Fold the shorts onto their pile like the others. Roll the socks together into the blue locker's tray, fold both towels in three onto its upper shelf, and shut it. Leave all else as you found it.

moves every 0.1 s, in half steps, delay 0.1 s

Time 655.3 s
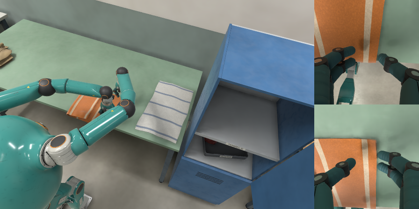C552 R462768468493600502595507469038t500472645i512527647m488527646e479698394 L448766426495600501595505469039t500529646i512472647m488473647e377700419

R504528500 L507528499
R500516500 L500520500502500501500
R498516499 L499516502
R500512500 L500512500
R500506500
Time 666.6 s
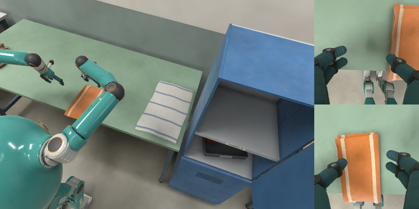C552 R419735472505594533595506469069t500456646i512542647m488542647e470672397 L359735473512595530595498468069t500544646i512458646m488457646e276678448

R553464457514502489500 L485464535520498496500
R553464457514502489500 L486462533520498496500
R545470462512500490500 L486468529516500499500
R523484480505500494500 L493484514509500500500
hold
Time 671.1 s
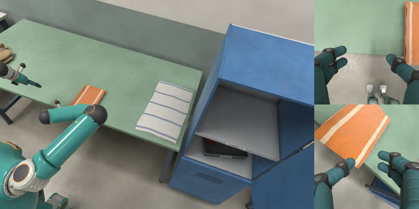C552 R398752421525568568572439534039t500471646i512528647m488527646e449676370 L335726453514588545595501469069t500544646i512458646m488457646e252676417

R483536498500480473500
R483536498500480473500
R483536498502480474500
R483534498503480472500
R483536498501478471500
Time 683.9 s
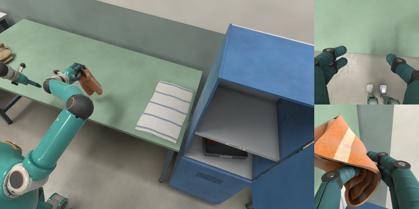C552 R411696458530534589511406532000t500491646i512508647m488507647e443647357 L335726453514588545595500469069t500544646i512458646m488457646e252676417

hold
R512486481 L504492497506508492500
R524472465503502499500 L505482494512514486500
R527464455e539502457 L506478492513516482500
R527466455e542508456 L507480495513518482500
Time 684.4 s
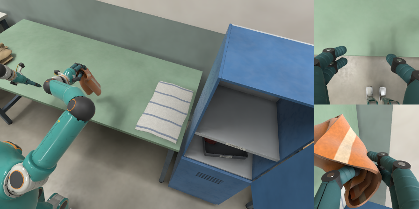C552 R415691452531533589511406531000t500491646i512508647m488507647e448646351 L336723452526583549592495461069t500544646i512457646m488457646e247676414

R528468456501502498500e542512456 L506482496512518484500
R527466458503502499500e537510456 L506480496513518482500
R527468458503502499500e533510456 L507480495512518481500
R527464458503502499500e535516457 L507478495512518481500
R527466458e535520457 L505482494513518482500
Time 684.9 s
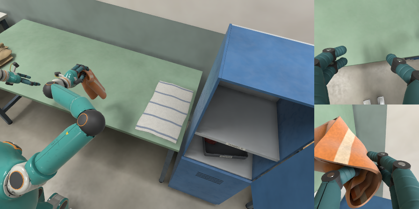C552 R422683441532531589510405529000t500491646i512508647m488507647e459650339 L339717451545572552583486446069t500544646i512457646m488457646e237677407

R527466458503502499500e532522458 L507482495513518482500
R527468458e527518455 L507482495512518484500
R527468458503502499500e524518456 L506480496513516482500
R527464455e524522456 L507480495513518482500
R527468458502504501500e519516456 L507482495512518481500
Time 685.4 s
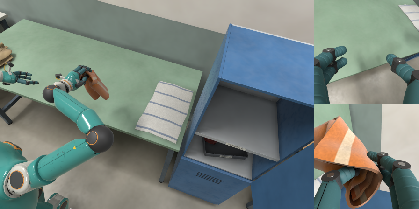C552 R429673429533529590510404527000t500491646i512508647m488507647e467655326 L341712450565557551570482432069t500544646i512457646m488457646e230678400

R529466459e516514454 L508480497513518482500
R526466457503502499500e517520457 L508480497513518482500
R519474461 L509480495513518482500
R514482467500502500500 L509480495514520480500
R509484469 L509480495514520480500
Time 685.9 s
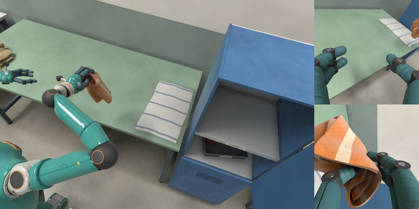C552 R436665418535527589510404525000t500491646i512508647m488507647e471659316 L344706448581538545554481418069t500544646i512457646m488457646e225679396

R507486468497500501500e508514479 L508480497512520479500
R507488472 L507484495511518483500
R508492479 L507484499512512486500e501492498
R505492480500502500500 L506486501509510487500e506482501
R507490477 L506484496510514485500e508482502
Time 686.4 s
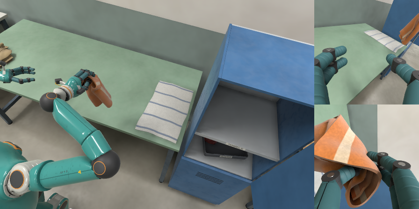C552 R438662411536529589511404527000t500491646i512508647m488507647e472662310 L346700447592518534537483409069t500544646i512457646m488457646e225677395

R507486472 L507480495513518482500e508494506
R509488469497500501500 L509482495513520482500
R510482467 L510478498514520480500
R511484468 L511478496514520480500
R510484467499502502500 L511478496515520478500
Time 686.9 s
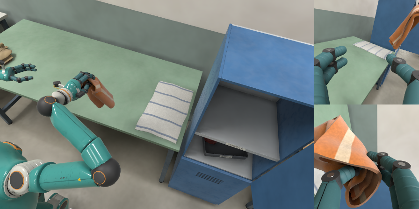C552 R441658402536530588511404527000t500491646i512508647m488507647e473665304 L349694446598498517517491402069t500544646i512457646m488457646e228677398

R510486467497502501500 L511478496515520478500
R509486469 L511480496514520480500
R507488477 L507484499512514486500
L504492500
hold
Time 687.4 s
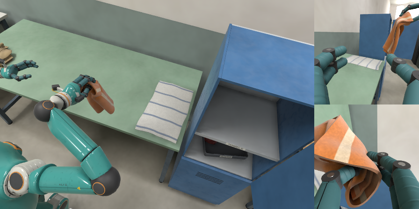C552 R443655396537531588512405528000t500491646i512508647m488507647e473667299 L351689444599483502503500400069t500544646i512457646m488457646e232679403

R500500500 L500500500
hold
hold
hold
hold
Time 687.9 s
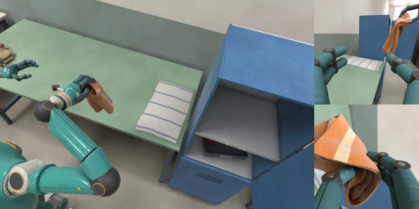C552 R443655396537531588511405528000t500491646i512508647m488507647e473667299 L351689444599483503503500400069t500544646i512457646m488457646e232679403

hold
hold
hold
hold
hold
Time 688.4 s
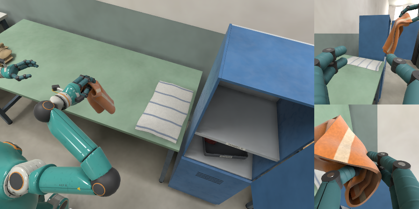C552 R443655396537531588512405528000t500491646i512508647m488507647e473667299 L351689444599483503503500400069t500544646i512457646m488457646e232679403

hold
hold
hold
hold
hold
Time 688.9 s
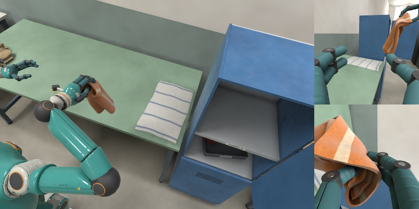C552 R443655396537531588511405528000t500491646i512508647m488507647e473667299 L351689444599483503503500400069t500544646i512457646m488457646e232679403

hold
hold
hold
hold
hold
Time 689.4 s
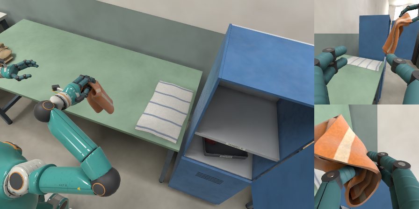C552 R443655396537531588511405528000t500491646i512508647m488507647e473667299 L351689444599483503503500400069t500544646i512457646m488457646e232679403

hold
hold
hold
hold
hold
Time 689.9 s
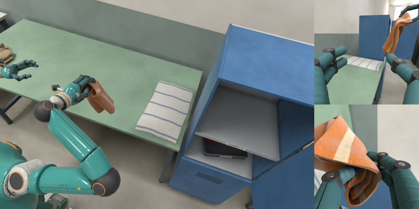C552 R443655396537531588511405528000t500491646i512508647m488507647e473667299 L351689444599483503503500400069t500544646i512457646m488457646e232679403

hold
hold
hold
hold
hold
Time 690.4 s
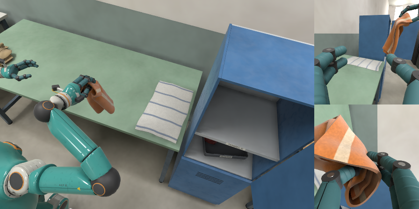C552 R443655396537531588511405528000t500491646i512508647m488507647e473667299 L351689444599483503503500400069t500544646i512457646m488457646e232679403

hold
hold
hold
hold
hold
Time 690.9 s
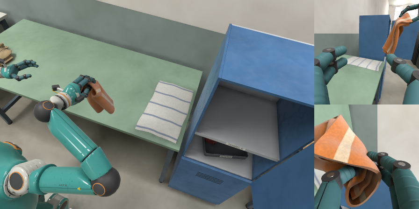C552 R443655396537531588511405528000t500491646i512508647m488507647e473667299 L351689444599483503503500400069t500544646i512457646m488457646e232679403

hold
hold
hold
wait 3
B500499500
B499496500
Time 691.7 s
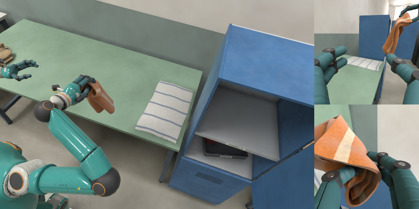C552 R443655396537531588511405528000t500491646i512508647m488507647e473667299 L351689444599483503503500400069t500544646i512457646m488457646e232679403

B497490500
B495484500
B493478500
B492473500
B491469500
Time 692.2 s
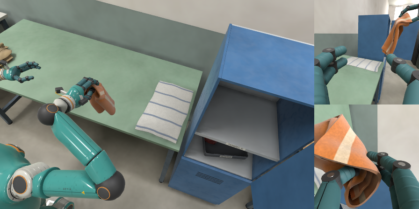C552 R450655391537531588511405529000t500491646i512508647m488507647e481667294 L357689440599483503503500400069t500544646i512457646m488457646e240679398

B490467500
B489465500
B489465500
B490466501
B491468501
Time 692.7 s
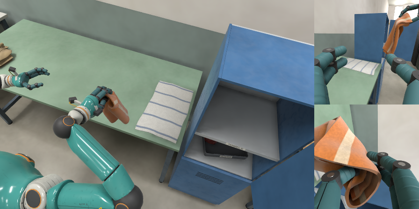C552 R466655379537531588512405528000t500491646i512508647m488507647e497667282 L373689428599483503503500400069t500544646i512457646m488457646e256679386

B491471500
B492476500
B494481500
B496486500
B498492500
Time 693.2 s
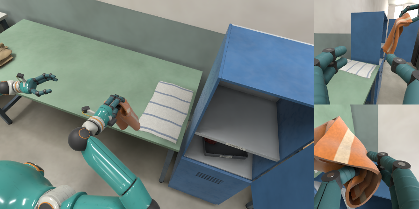C552 R478655371537531588512405528000t500491646i512508647m488507647e508667275 L386689420599483503503500400069t500544646i512457646m488457646e267679379

hold
B500498500
B501495500
B501491500
B501488500
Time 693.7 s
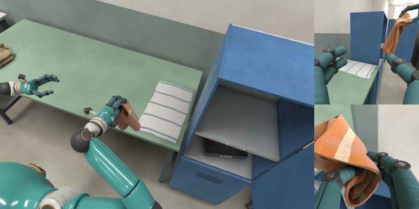C552 R480655371537531588511405529000t500491646i512508647m488507647e511667274 L387689419599483503503500400069t500544646i512457646m488457646e269679378

B501485500
B501482500
B501480500
B501477500
B502475500
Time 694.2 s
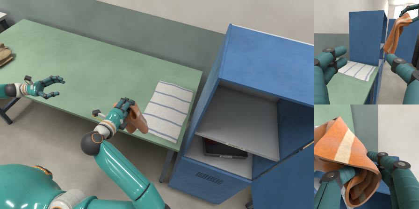C552 R488655368537531588511405529000t500491646i512508647m488507647e520667272 L396689417599483503503500400069t500544646i512457646m488457646e279679375

B502473500
B502471500
B502468501
B502467501
B503465500
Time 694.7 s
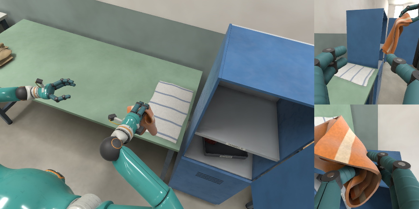C552 R504655365537531588511405529000t500491646i512508647m488507647e536667268 L411689413599483503503500400069t500544646i512457646m488457646e295679371

B503464500
B503462500
B503462500
B503461500
B502461501
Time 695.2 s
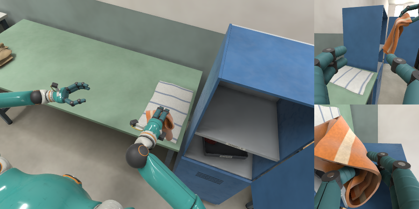C552 R524655360537531588511405529000t500491646i512508647m488507647e556667263 L431689408599483503503500400069t500544646i512457646m488457646e315679366

B502460501
B503460500
B503461500
B503462500
B503462501
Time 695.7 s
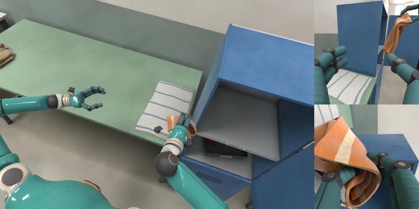C552 R545655355536531588511405529000t500491646i512508647m488507647e577667258 L452689403599483503503500400069t500544646i512457646m488457646e335679361

B503463501
B502465500
B502467500
B502468500
B502469500
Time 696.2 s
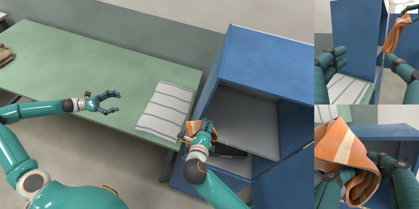C552 R564655350536531588511405529000t500491646i512508647m488507647e596667253 L472689398599483503503500400069t500544646i512457646m488457646e354679356

B502471500
B502474500
B502477500
B502479501
B502481501
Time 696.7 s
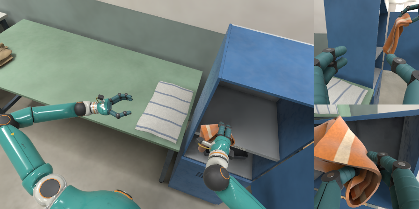C552 R577655347536531588511405529000t500491646i512508647m488507647e609667250 L485689395599483503503500400069t500544646i512457646m488457646e367679353

B501484500
B501487500
B500491500
B500494500
B500496500
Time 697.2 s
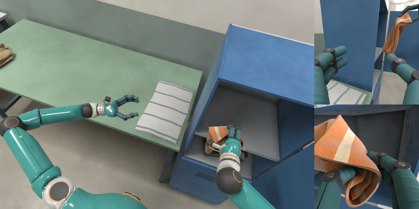C552 R584655345536531588511405529000t500491646i512508647m488507647e615667249 L492689393599483503504500400069t500544646i512457646m488457646e373679351

hold
hold
hold
hold
hold
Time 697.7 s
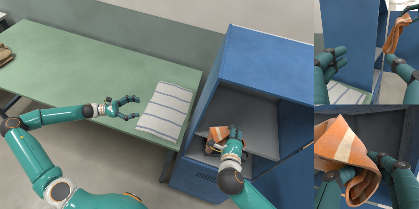C552 R584655345536531588511405529000t500491646i512508647m488507647e616667249 L492689393599483503504500400069t500544646i512457646m488457646e374679351

hold
hold
hold
hold
hold
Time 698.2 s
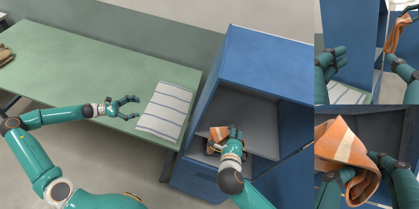C552 R585655345536531588511405529000t500491646i512508647m488507647e616667249 L492689393599483503504500400069t500544646i512457646m488457646e374679351

hold
hold
hold
hold
hold
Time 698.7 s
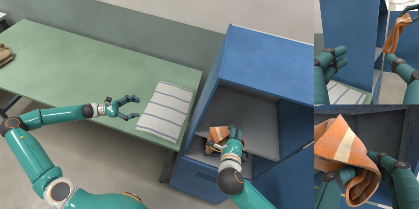C552 R585655345536531588511405529000t500491646i512508647m488507647e616667249 L492689393599483503504500400069t500544646i512457646m488457646e374679351

hold
hold
hold
hold
hold
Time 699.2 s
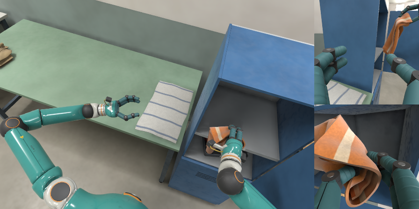C552 R585655345536531588511405529000t500491646i512508647m488507647e616667249 L492689393599483503504500400069t500544646i512457646m488457646e374679351

hold
hold
hold
hold
hold
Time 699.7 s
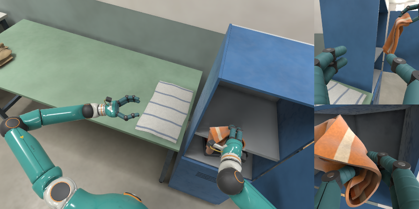C552 R585655345536531588511405529000t500491646i512508647m488507647e616667249 L492689393599483503504500400069t500544646i512457646m488457646e374679351

hold
hold
hold
B501498500
B507493500
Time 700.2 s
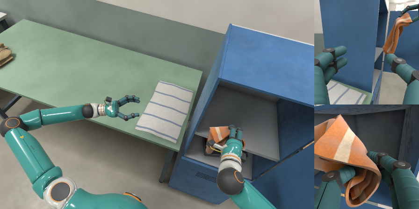C552 R585655345536531588511405529000t500491646i512508647m488507647e616667249 L492689393598483503504500400069t500544646i512457646m488457646e374679351

B515485499
B521478499
B523475499
B520478499
B514485499
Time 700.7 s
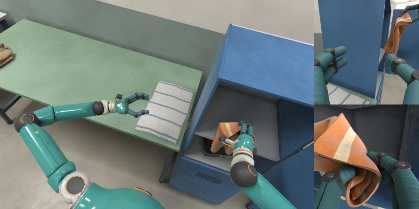C552 R599655351536531588512405529000t500491646i512508647m488507647e629667255 L507689399599483503503500400069t500544646i512457646m488457646e388679358

hold
hold
hold
hold
hold
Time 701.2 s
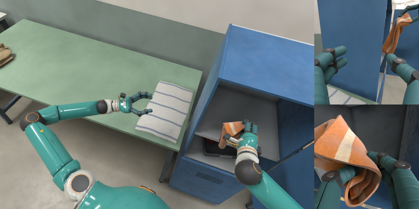C552 R600655351536531588511405528000t500491646i512508647m488507647e631667255 L508689400598483503503500400069t500544646i512457646m488457646e389679358

hold
hold
hold
hold
hold
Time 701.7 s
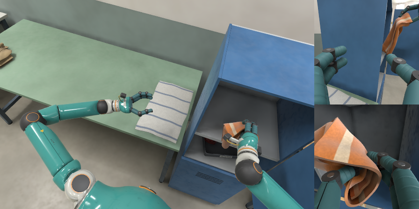C552 R600655351536531588511405529000t500491646i512508647m488507647e631667255 L508689400599483503503500400069t500544646i512457646m488457646e389679358

hold
hold
hold
hold
hold
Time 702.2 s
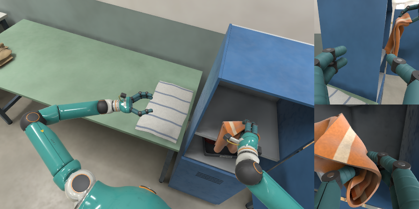C552 R600655352536531588511405529000t500491646i512508647m488507647e631667255 L508689400599483503503500400069t500544646i512457646m488457646e389679359

hold
hold
hold
hold
R524500492
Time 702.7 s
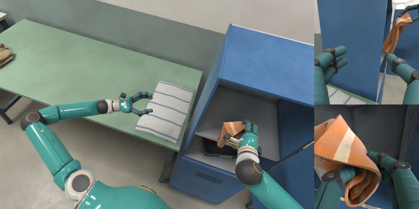C552 R600655352536531588511405529000t500491646i512508647m488507647e631667255 L508689400599483503503500400069t500544646i512457646m488457646e389679359

R549498482
R558498477503500499500
R557498479
R556498481503500499500
R557498479
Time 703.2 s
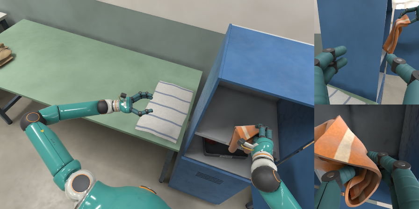C552 R615655347537529588511404527000t500491646i512508647m488507647e631676243 L508689400599483503503500400069t500544646i512457646m488457646e389679358

R555498478502502501500
R557498479502502501500
R557498479503500499500
R554498484
R544498515505502498500
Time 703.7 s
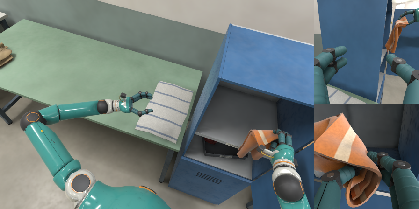C552 R630654341537528589511404526000t500491646i512508647m488507647e629683234 L508689400599483503503500400069t500544646i512457646m488457646e389679359

R532500547505502498500
R527500562505500498500
R526500564506500496500
R527500562508500497500
R527500562508500497500
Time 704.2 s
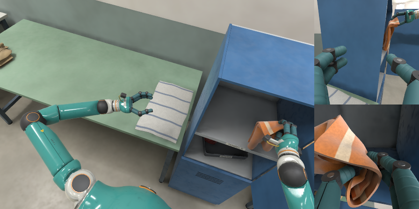C552 R638654357538522590509402520000t500491646i512508647m488507647e631678241 L508689400599483503503500400069t500544646i512457646m488457646e389679359

R527500562508502497500
R527500562508502497500
R527500562506500496500
R527500562506500496500
R527500562508500497500
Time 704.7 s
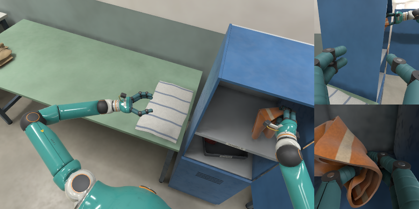C552 R646654374538516591506401514000t500491646i512508647m488508647e632673252 L508689400599483503503500400069t500544646i512457646m488457646e389679358

R527500562508500497500
R525500562
R526500564504500497500e499482553
R527498562505502498500
R527496562
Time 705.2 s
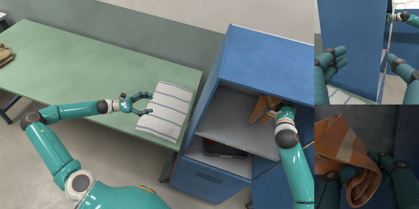C552 R653654392539510592504401510000t500491646i512508647m488508647e632669266 L508689400599483503503500400069t500544646i512457646m488457646e389679358

R529502563503500499500
R529500563504500497500
R527500562505500498500
R525500563
R526500564503500499500
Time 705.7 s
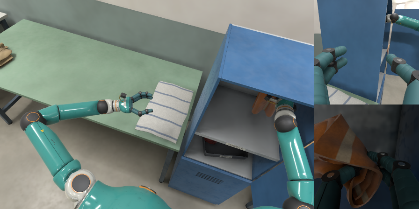C552 R661654411538508592503400507000t500491646i512508647m488508647e630667283 L508689400599483503503500400069t500544646i512457646m488457646e389679359

R528500565504500497500e477492569
R529500563505502498500
R527498562
R526502560503500499500
R524498556
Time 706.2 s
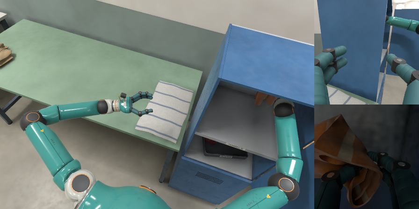C552 R668655427539505592502400504000t500491645i512508647m488508647e622667303 L508689400599483503503500400069t500544646i512457646m488457646e389679358

R517498537503500499500
R507500517
hold
hold
R501498498
